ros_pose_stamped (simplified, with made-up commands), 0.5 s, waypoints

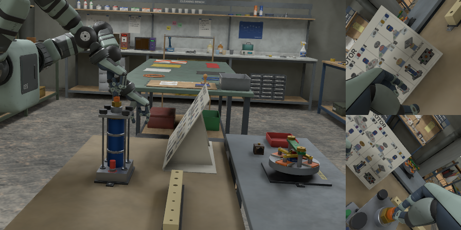R 433 -46 283, 1 1 -100, 100 0 1, 0, tips 11 32 105, 15 39 104, 6 36 58, -8 35 51. L 483 172 144, 0 0 -100, -100 2 0, 21, tips 13 -16 104, 13 -63 106, 5 -36 62, -9 -34 55. Base. Camera 677 -1355 502, -4 98 -21, 100 5 4
right_pose: {position: {x: 0.4334, y: -0.0459, z: 0.2828}, orientation: {x: -0.708, y: -0.706, z: -0.010, w: 0.000}}
right_gripper: {position: 0.0000}
right_thumb: {thumb_x: 0.0114, thumb_y: 0.0317, thumb_z: 0.1051}
right_index: {index_x: 0.0145, index_y: 0.0395, index_z: 0.1044}
right_middle: {middle_x: 0.0057, middle_y: 0.0362, middle_z: 0.0581}
right_ring: {ring_x: -0.0081, ring_y: 0.0347, ring_z: 0.0514}
left_pose: {position: {x: 0.4834, y: 0.1717, z: 0.1439}, orientation: {x: -0.701, y: 0.713, z: -0.002, w: 0.002}}
left_gripper: {position: 0.0210}
left_thumb: {thumb_x: 0.0127, thumb_y: -0.0161, thumb_z: 0.1041}
left_index: {index_x: 0.0127, index_y: -0.0629, index_z: 0.1056}
left_middle: {middle_x: 0.0050, middle_y: -0.0365, middle_z: 0.0621}
left_ring: {ring_x: -0.0086, ring_y: -0.0338, ring_z: 0.0553}
base: {forward: 0.0000, left: 0.0000, turn_left: 0.000}

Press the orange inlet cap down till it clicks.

right_pose: {position: {x: 0.4319, y: -0.0467, z: 0.2741}, orientation: {x: -0.707, y: -0.707, z: 0.003, w: 0.003}}
right_thumb: {thumb_x: 0.0133, thumb_y: 0.0265, thumb_z: 0.1039}
right_index: {index_x: 0.0135, index_y: 0.0502, index_z: 0.1053}
right_middle: {middle_x: 0.0057, middle_y: 0.0369, middle_z: 0.0603}
right_ring: {ring_x: -0.0081, ring_y: 0.0338, ring_z: 0.0543}
left_pose: {position: {x: 0.4851, y: 0.1717, z: 0.1433}, orientation: {x: -0.701, y: 0.713, z: 0.000, w: 0.001}}
left_gripper: {position: 0.0212}
left_thumb: {thumb_x: 0.0124, thumb_y: -0.0155, thumb_z: 0.1041}
left_index: {index_x: 0.0126, index_y: -0.0632, index_z: 0.1052}
left_middle: {middle_x: 0.0050, middle_y: -0.0366, middle_z: 0.0623}
left_ring: {ring_x: -0.0086, ring_y: -0.0338, ring_z: 0.0554}
base: {forward: 0.0000, left: 0.0001, turn_left: 0.000}
